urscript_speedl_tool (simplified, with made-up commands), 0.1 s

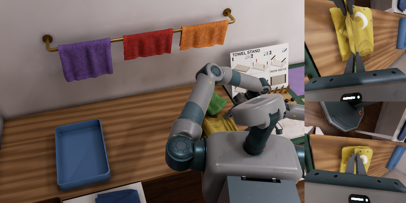R 458 1217 871, -58 81 -5, -78 -57 -24, 7. L 416 1218 1016, -56 82 -12, -79 -58 -22, 7. Base. Camera 2099, 0 73 68, 100 0 0

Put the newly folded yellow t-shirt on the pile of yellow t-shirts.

right: speedl(in_tool([0.000, 0.000, 0.000, 0.00, 0.00, 0.00]), a=5)
right: rq_move(243)
left: speedl(in_tool([0.000, 0.000, 0.000, 0.00, 0.00, 0.00]), a=5)
left: rq_move(243)
set_base([0.000, 0.000, 0.00])
